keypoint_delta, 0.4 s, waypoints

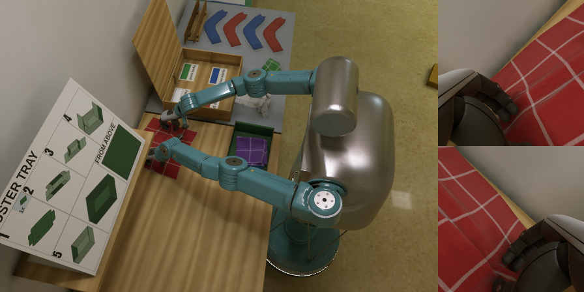R -222 1242 852, 1 100 0, -97 2 26, 23, tips 16 31 123, 21 67 124, 4 69 124. L -276 1240 669, 1 100 0, 97 -1 -26, 41, tips 15 -19 124, 21 -75 125, 4 -75 125. Base. Camera 1256, 0 85 52, 100 0 0

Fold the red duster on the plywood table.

R500502500505500498496501501t500495501i500501501m500499501 L502502500498500501507501499t500500500i500501500m499502500 B500500500
